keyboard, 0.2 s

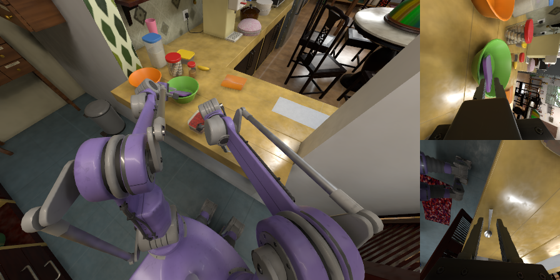R 80 593 327, 33 94 -9, 28 0 96, 30. L -198 523 630, 20 64 74, 16 -77 62, 19. Camera 639, 0 85 52, 100 0 0

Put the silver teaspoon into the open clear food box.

R> d3 f9 L> a12 r25 s18 k1 q1 j1 z40
